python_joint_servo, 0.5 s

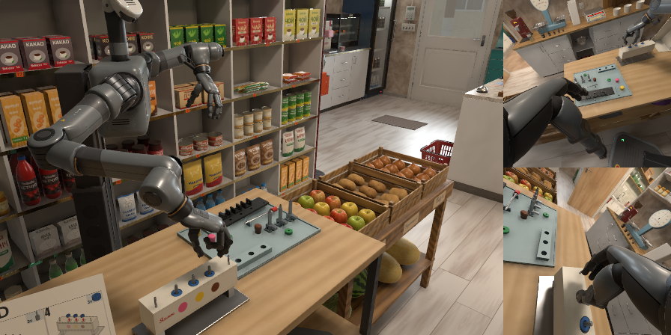R joints -50 58 44 103 91 -53 -30, 300 -660 1023, 3 -2 -100, 100 1 3, 32, tips 17 23 124, 26 71 125, 6 71 125, -13 40 66. L joints 78 64 -58 127 -82 65 -136, 320 -35 1220, -37 -11 -92, -69 69 19, 96, tips 17 13 122, 29 -106 123, 6 -107 125, -18 -107 121. Torso joints 782. Base. Camera 259 -1512 1616, 16 90 -40, 99 -17 0
right.servo_j([-0.867, 1.012, 0.765, 1.795, 1.580, -0.926, -0.524])
right.gripper.move(0.032)
right.move_thumb(0.017, 0.023, 0.124)
right.move_index(0.026, 0.071, 0.125)
right.move_middle(0.006, 0.071, 0.125)
right.move_ring(-0.013, 0.040, 0.066)
left.servo_j([1.367, 1.114, -1.010, 2.219, -1.424, 1.136, -2.365])
left.gripper.move(0.096)
left.move_thumb(0.017, 0.013, 0.122)
left.move_index(0.029, -0.106, 0.123)
left.move_middle(0.006, -0.107, 0.125)
left.move_ring(-0.018, -0.107, 0.121)
torso.move(0.782)
base.move(0.000, 0.000, 0.000)

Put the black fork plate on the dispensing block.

right.servo_j([-0.860, 0.940, 0.728, 2.142, 1.410, -0.971, -0.320])
right.gripper.move(0.062)
right.move_thumb(0.017, 0.007, 0.124)
right.move_index(0.027, 0.086, 0.125)
right.move_middle(0.006, 0.086, 0.125)
right.move_ring(-0.013, 0.040, 0.067)
left.servo_j([1.367, 1.115, -1.009, 2.220, -1.424, 1.135, -2.365])
